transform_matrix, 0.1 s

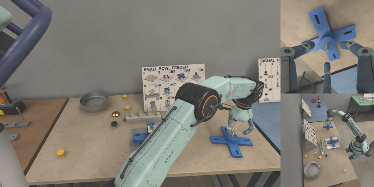R 338 -537 91, 0 -1 -100, 51 -86 1, 68, tips 0 -42 146, 36 21 146, -37 21 146. Base. Camera -249 -73 718, 84 0 -54, -3 -100 -5
matrix: 0.857 0.515 0.004 0.338 0.515 -0.857 -0.008 -0.537 -0.001 0.009 -1.000 0.091; gripper: 0.068; thumb: 0.000 -0.042 0.146; index: 0.036 0.021 0.146; middle: -0.037 0.021 0.146
base: 0.000 0.000 0.000

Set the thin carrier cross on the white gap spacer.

matrix: 0.858 0.514 0.003 0.338 0.514 -0.858 -0.008 -0.537 -0.001 0.009 -1.000 0.068; index: 0.036 0.021 0.147
